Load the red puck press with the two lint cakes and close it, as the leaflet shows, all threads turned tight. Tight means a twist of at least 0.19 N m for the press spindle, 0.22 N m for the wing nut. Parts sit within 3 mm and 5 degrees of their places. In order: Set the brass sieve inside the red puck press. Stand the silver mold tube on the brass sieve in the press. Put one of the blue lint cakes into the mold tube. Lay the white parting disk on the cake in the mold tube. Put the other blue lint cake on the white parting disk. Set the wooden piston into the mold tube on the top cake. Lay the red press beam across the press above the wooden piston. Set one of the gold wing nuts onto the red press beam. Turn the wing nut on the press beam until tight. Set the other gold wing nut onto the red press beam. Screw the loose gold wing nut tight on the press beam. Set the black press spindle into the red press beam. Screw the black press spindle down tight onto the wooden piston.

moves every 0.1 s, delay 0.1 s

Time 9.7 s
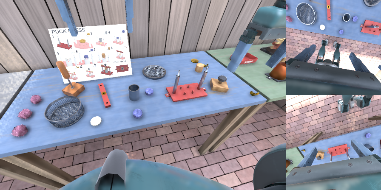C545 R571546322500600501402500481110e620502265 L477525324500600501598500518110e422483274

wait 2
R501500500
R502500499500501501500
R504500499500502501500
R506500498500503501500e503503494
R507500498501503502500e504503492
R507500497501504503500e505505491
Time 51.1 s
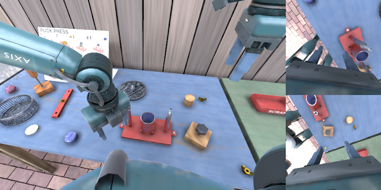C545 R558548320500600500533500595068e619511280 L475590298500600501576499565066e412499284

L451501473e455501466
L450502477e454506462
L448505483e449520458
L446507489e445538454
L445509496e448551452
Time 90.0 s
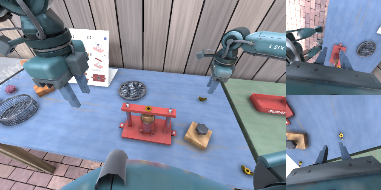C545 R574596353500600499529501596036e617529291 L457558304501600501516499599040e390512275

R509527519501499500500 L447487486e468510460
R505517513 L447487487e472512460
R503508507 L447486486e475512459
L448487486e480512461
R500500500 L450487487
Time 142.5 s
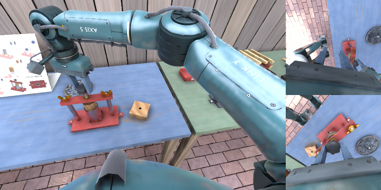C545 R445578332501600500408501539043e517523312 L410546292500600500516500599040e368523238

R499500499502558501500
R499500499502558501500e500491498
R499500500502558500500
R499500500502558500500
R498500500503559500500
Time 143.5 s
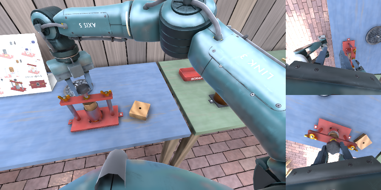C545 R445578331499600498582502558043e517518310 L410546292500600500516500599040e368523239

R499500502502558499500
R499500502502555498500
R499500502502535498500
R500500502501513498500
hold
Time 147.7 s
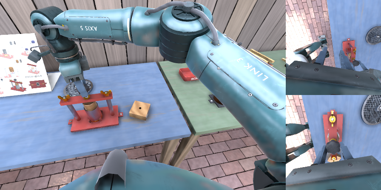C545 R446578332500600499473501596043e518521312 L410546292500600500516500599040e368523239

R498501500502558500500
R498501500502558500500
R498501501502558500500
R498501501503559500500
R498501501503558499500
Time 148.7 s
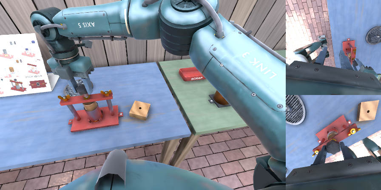C545 R445578331499600499597501476048e517516310 L410546292500600500516500599040e368523239

R501500500500446499500
R501500500500442499500
R501500500500442500500e501502502
R501500501500442500500
R501499501500442500500
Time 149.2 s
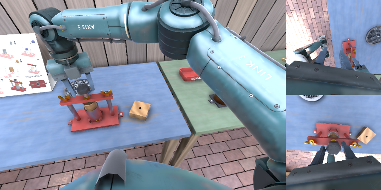C545 R445578331500600500583500556053e517518310 L410546292500600500516500599040e368523239

R500500500499442499500
R500500501499442499500
R500500501499442500500
R500500501499442500500
R499500500499442500500
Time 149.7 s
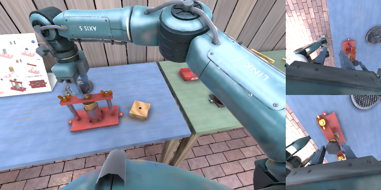C545 R445578332500600500491500600053e518521312 L410546292500600500516500599040e368523239

R499500500499441500500
R500500500500442500500
R500500501500442500500
R499500501500441499500
R499501500499441499500
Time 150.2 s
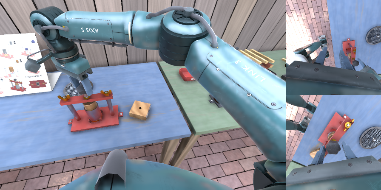C545 R445578332500600500409499541053e518524312 L410546292500600500516500599040e368523239

R499500499499442499500
R499500500499442500500e499500500
R499500500500446500500
R500500500500466500500
R500500499500487500500
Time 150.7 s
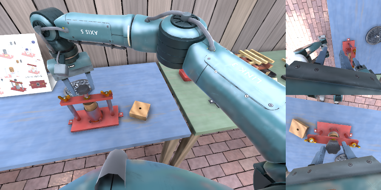C545 R445579332500600500419500441053e517525312 L410546292500600500516500599040e368523238

R500500500
R500500500500500500500
hold
R500500500500504500479
R500500500500523500500
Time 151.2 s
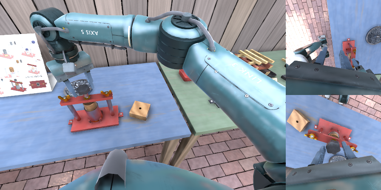C545 R445579332500600500426500433053e518525313 L410546292500600500516500599040e368523238

R500500500500544500500
R500500500501556500500
R500500500501557500500
R500500500501557500500
R500500499501558500500
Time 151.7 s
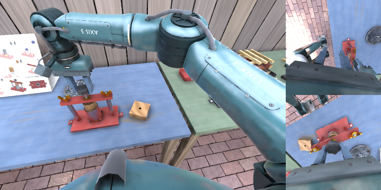C545 R445579332500600500401500511042e517524312 L410546292500600500516500599040e368523238

R500501499501558500500
R499501499501558500500
R499501499502558500500
R499501499502557500500
R499501499502557500500
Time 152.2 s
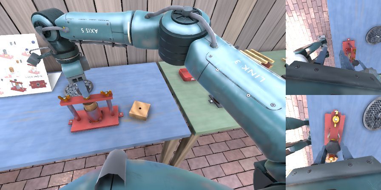C545 R446579332500600499461501592042e518523312 L410546292500600500516500599040e368523238

R499501500502558500500
R498501500502558500500e499491496
R498501500503557500500
R498501501503557500500
R498501501503557499500
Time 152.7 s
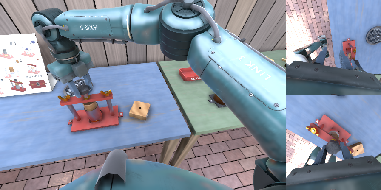C545 R445579331500600498560502580042e518520311 L410546292500600500516500599040e368523239

R498501501502558499500
R498501501502557499500
R499501502502558499500
R499501502502550499511
R500500502502511498500
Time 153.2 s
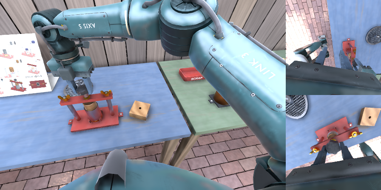C545 R445579331499600499599501489042e517517310 L410546292500600500516500599040e368523239

R500500502501468498500
R500501500500445499500
R501500500500441500500
R501500501499441500500
R501500501499441499500
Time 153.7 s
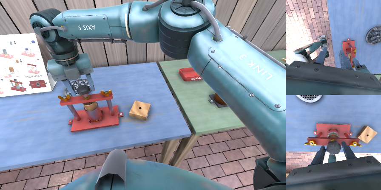C545 R445579331500600500585500552053e517518310 L410546292500600500516500599040e368523239

R501500500500441499500
R500500500500440500500
R500500501499441500500
R500500501499441500500
R500500501500441500500
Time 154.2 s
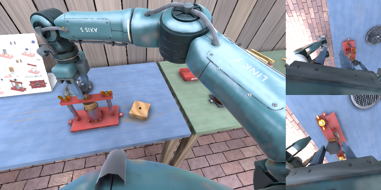C545 R445579332500600500494500600053e518522312 L410546292500600500516500599040e368523239

R500500501500441499500e499501500
R500500501499441499500
R499500500499441499500
R499500500499441500500
R499500500499441500500
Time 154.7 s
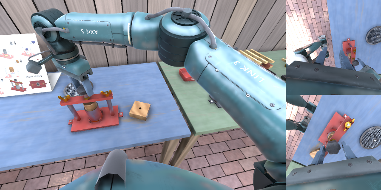C545 R445579332500600500409500541053e518524312 L410546292500600500516500599040e368523238

R499500500499441500500
R499500500500441500500
R499500499500441499500
R500501499500449499479
R500501500500489500500
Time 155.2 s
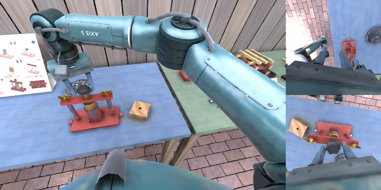C545 R445579332500600500420500440053e518526313 L410546292500600500516500599040e368523238

R500500501500532500500
R500500500500555500500
R500500500501559501500
R500500500501560501500
R500500500501560501500e500493499
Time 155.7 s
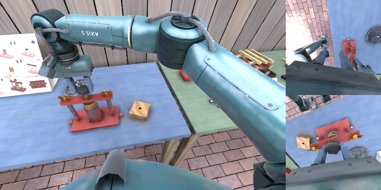C545 R445579332500600500400500501043e518526313 L410546292500600500516500599040e368523238

R500500500501560501500
R500500500501559501500
R499500500502559501500
R499500500502559500500
R499500500502559500500
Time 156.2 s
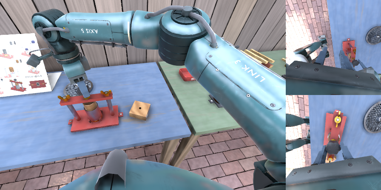C545 R445579332500600499454501589043e518523312 L410546292500600500516500599040e368523239

R499500500502559501500
R499500500503559500500
R498500500503559500500
R498500501503560500500
R498500501503560499500
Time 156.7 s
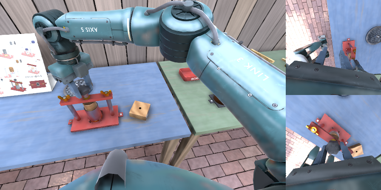C545 R445579331500600498557502582042e518521312 L410546292500600500516500599040e368523239

R498500501503560499500
R499500501502559499500
R499500502502559499500e495489494
R499500502502555498500
R499500502502536498500
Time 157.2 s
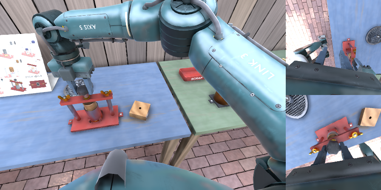C545 R445579331499600499599501489042e517517310 L410546292500600500516500599040e368523239

hold
hold
hold
R500500500500500500500
hold
hold
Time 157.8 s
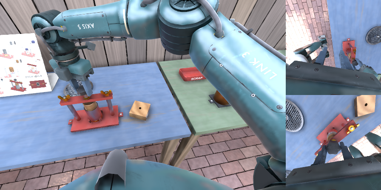C545 R445579331499600500595501467042e517516309 L410546292500600500516500599040e368523239

hold
R500500501500475499511
R500500501500451499500
R501500501500440499500
R501499501500440499500
R501500501499440499500
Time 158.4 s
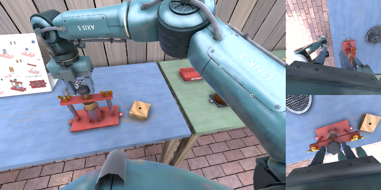C545 R445579331500600500597500523053e517518310 L410546292500600500516500599040e368523239

R501501501499439500500
R501500501499440500500
R500500500500441500500
R499500500500440500500
R500500500499448499479
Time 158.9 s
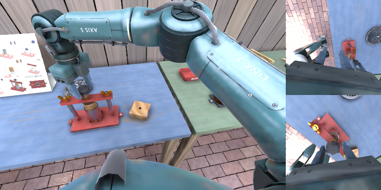C545 R445579331500600500524500597053e518521312 L410546292500600500516500599040e368523239

R500500501500489500500
R500500500500534500500
R500500500501557501500e499492498
R500500500501562500500
R500500500501562500500
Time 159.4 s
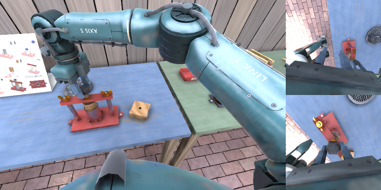C545 R445579331500600500527500596043e518521312 L410546292500600500516500599040e368523239

R499500500501562500500
R499500500502561500500
R499500500502562500500
R499500500502561500500
R499500500502553499511
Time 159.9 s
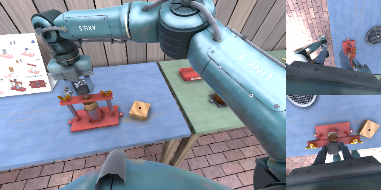C545 R445579331500600499598501518042e517518310 L410546292500600500516500599040e368523239

R500500500501512499500
R500500500500467500500
R501500500500443500500
R501500501500439499500
R501500501499439499500
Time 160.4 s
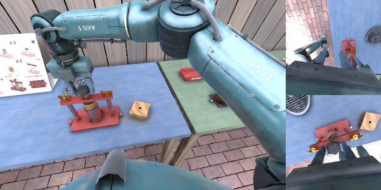C545 R445579331500600500598500520053e517518310 L410546292500600500516500599040e368523239

R500500500499438500500e501503502
R501500501499438500500
R500500501500438500500
R500500501499438500500
R500500500500447500479
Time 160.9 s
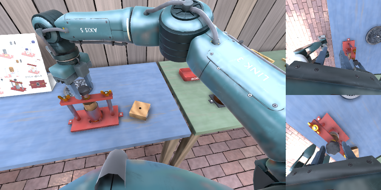C545 R445580332500600500525500597053e518521312 L410546292500600500516500599040e368523239

R500500500500489500500
R500501499500534500500
R500500500501557500500
R499500500501562500500
R499500500501562500500
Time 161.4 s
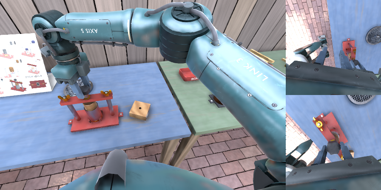C545 R445580331500600500526500597043e518521312 L410546292500600500516500599040e368523239

R499501500501562500500
R499501500501562500500
R499500500502562500500e497489495
R499500501502562500500
R499500501502557500500
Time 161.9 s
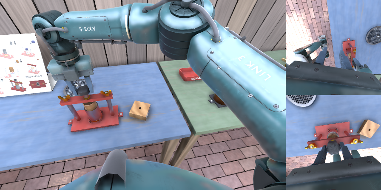C545 R445580331500600499599501517042e517518310 L410546292500600500516500599040e368523239

R499500501501537499500
hold
hold
hold
R499500501501515499500
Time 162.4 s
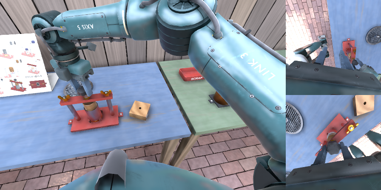C545 R445580331500600499593500463042e516516309 L410546292500600500516500599040e368523239

R499500501501530500500
R499500501501537500500
R499500501501536500500
R499500501501534500500
R499500501501530500500
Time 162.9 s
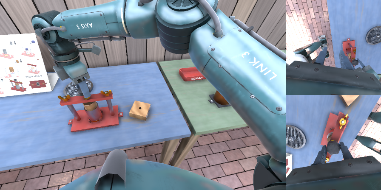C545 R445580331500600499566500425042e516515308 L410546292500600500516500599040e368523239

R499500501501529500500
R499500501501527500500
R499500501501518500500
hold
hold
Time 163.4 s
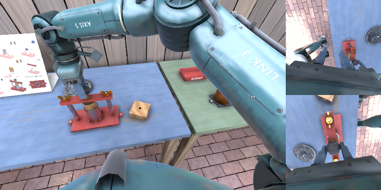C545 R445580331500600499525499403042e515513307 L410546292500600500516500599040e368523239

hold
R499500501501501500513
hold
hold
hold
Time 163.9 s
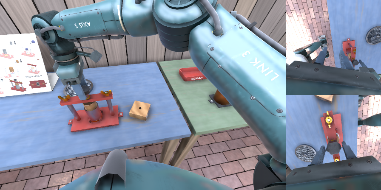C545 R444580331500600500524500403056e515513307 L410546292500600500516500599040e368523239

R501495500
R501486500
R504473499
R510461498500500499500
R523459497
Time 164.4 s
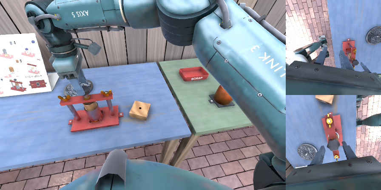C545 R446572331500600500523500403055e516510306 L410546292500600500516500599040e368523239

R539468495
R551480495
R556488495
R557492494
R557494494
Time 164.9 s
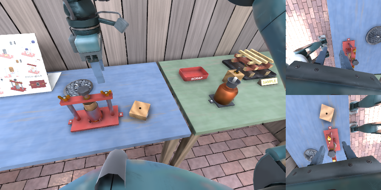C545 R469559329500600501524501403055e538496308 L410546292500600500516500599040e368523238

R558494494
R557494494
R557494494
R557494494
R557494494
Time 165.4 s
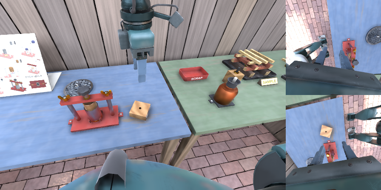C545 R499555326500600501524501403055e568492306 L410546292500600500516500599040e368523238

R558493494
R556493494e550508477
R557494494499500500500e549512475
R557494493
R557494494
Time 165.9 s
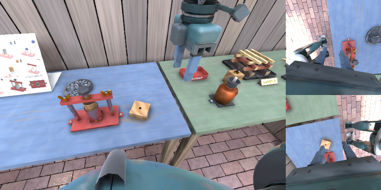C545 R529551323499600501523501403055e596496295 L410546292500600500516500599040e368523239

R555494495
R552494495
R544495496
R532496497
R519497499
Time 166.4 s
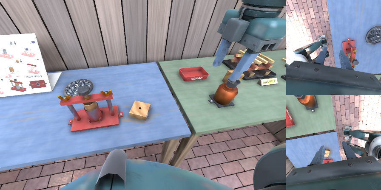C545 R555548320499600501523501403055e617509282 L410546292500600500516500599040e368523239

hold
R501500500
hold
hold
hold
